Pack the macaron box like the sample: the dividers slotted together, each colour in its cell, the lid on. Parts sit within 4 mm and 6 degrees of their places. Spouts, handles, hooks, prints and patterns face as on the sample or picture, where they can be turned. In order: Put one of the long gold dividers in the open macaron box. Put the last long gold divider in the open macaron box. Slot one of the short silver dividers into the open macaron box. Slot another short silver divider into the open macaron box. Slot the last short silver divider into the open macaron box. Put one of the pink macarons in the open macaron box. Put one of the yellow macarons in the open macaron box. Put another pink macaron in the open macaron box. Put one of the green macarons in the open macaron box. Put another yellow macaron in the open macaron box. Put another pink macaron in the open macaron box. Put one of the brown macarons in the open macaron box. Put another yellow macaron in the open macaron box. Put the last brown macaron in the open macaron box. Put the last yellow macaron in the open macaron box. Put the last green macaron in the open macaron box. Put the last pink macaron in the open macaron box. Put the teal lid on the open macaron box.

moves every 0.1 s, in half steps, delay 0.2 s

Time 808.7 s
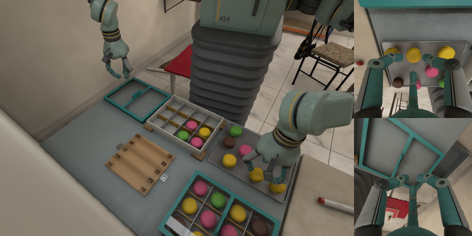C549 R440608407500600500420500560021t500481647i516509646m484509647e417538473 L558622308500600500400500509048t500532646i528484647m472485646e627553322

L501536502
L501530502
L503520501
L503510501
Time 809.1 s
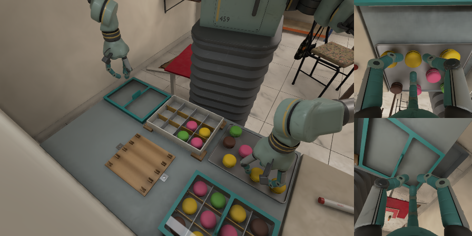C549 R440608407500600500420500560021t500481647i516509646m484509647e417538473 L558628308500600500400500509048t500532646i528484647m472485646e626557323

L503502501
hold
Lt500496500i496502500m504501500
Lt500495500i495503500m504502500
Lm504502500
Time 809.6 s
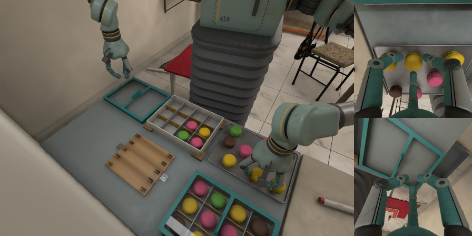C549 R440608407500600500420500560021t500481647i516509646m484509647e417538473 L558630308500600500400500509048t500532646i528484647m472485646e625558323

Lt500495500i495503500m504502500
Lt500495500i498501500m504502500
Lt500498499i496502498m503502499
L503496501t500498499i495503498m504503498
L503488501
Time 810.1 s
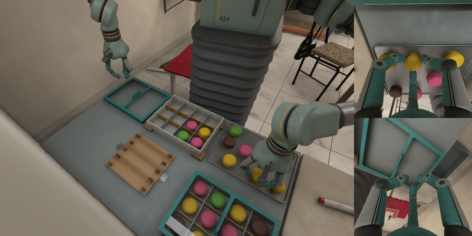C549 R440608407500600500420500560021t500481647i516509646m484509647e417538473 L558630308500600500400500509038t500526647i524486647m476486647e625558323

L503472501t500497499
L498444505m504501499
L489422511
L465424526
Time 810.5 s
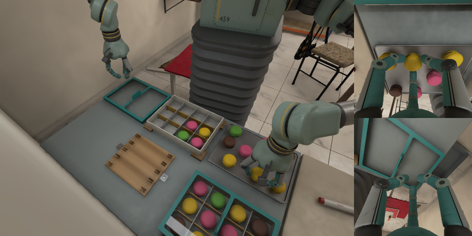C549 R440608407500600500420500560021t500481647i516509646m484509647e417538473 L558628308500600500400500509038t500527647i523487647m476487646e626555323

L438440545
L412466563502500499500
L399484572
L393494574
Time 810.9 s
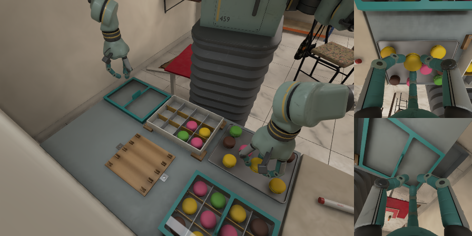C549 R440608407500600500420500560021t500481647i516509646m484509647e417538473 L553617311500600499400500509038t500526647i523487647m476486647e622550321

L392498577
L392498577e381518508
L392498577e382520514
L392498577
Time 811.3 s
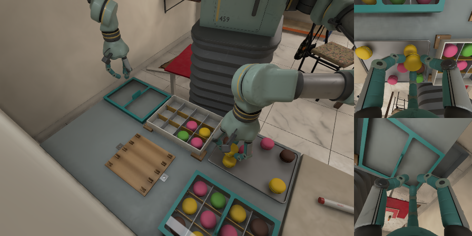C549 R440608407500600500420500560021t500481647i516509646m484509647e417538473 L532615324501600500400501509038t500526647i523487647m476486647e600551320

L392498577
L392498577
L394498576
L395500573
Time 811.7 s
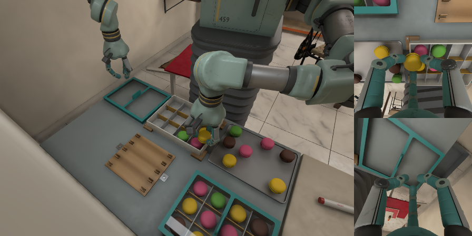C549 R440608407500600500420500560021t500481647i516509646m484509647e417538473 L516615335500600500400500509038t500526647i523487647m476486647e585553323

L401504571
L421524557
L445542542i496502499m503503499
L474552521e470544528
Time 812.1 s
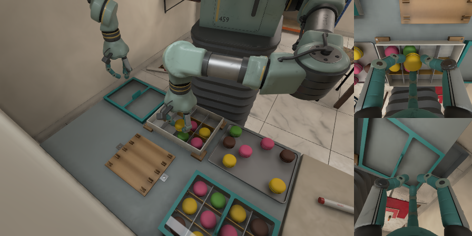C549 R440608407500600500420500560021t500481647i516509646m484509647e417538472 L497616347501600500400501509038t500526647i523487647m476486647e565554330

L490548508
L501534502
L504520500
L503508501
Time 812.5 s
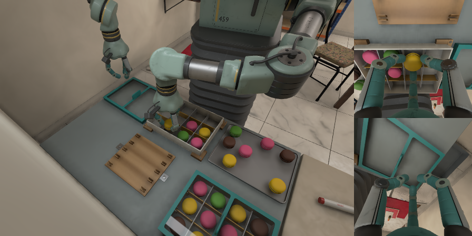C549 R440608407500600500420500560021t500481647i516509646m484509647e417538472 L489624353501600500400501509038t500526647i523487647m476487647e557559335

Lt500498499i497502499m503501499
L503498501t500499500i499501500m501500500
Lt500501500i501500500m499500500
Lt500502500i502499500m498499500
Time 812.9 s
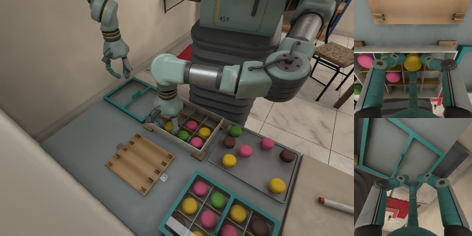C549 R440608407500600500420500560021t500481647i516509646m484509647e417538472 L489627353500600500400500509038t500527647i523487647m476487647e558562336

Lt500503500i503498500m497498500
hold
Lt500502500
Lm497499500
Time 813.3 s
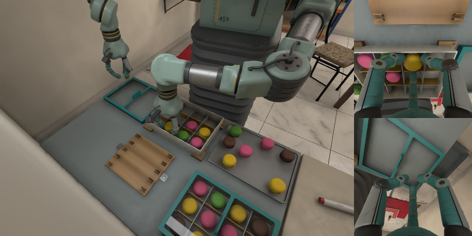C549 R440608407500600500420500560021t500481647i516509646m484509647e417538472 L489627353500600500400500509041t500529647i525486647m475486646e558562336

Li501499500
Lt500501500m497499500
Lm499500500
Li501499500m501500500
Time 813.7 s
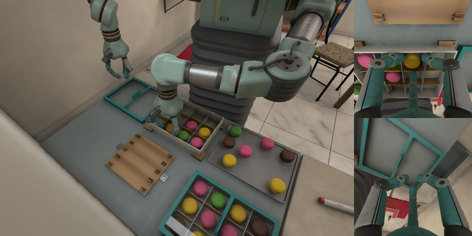C549 R440608407500600500420500560021t500481647i516509646m484509647e417538472 L489626353500600500400500509045t500530647i526485647m472485646e558561336

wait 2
L506496511505500502500
L512494521508500505500i501499500
L515490529513500506500
L516488532513500506500m501500500
L516488532513498506500
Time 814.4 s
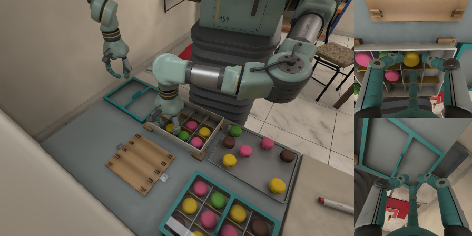C549 R440608407500600500420500560021t500481647i516509646m484509647e417538472 L490626354499600503400498509046t500531647i527484647m472485646e559562335

L516492530513498506500i499500500
L510498522
L507506512505500502500
hold
